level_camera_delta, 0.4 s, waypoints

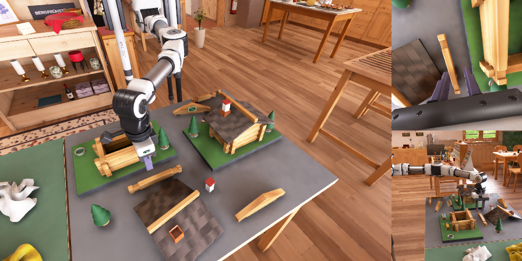R -156 484 382, 1 100 0, -48 0 88, 30. Base. Camera 1372, 0 67 74, 100 0 0

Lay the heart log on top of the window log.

R521548488499501500500 B500500500
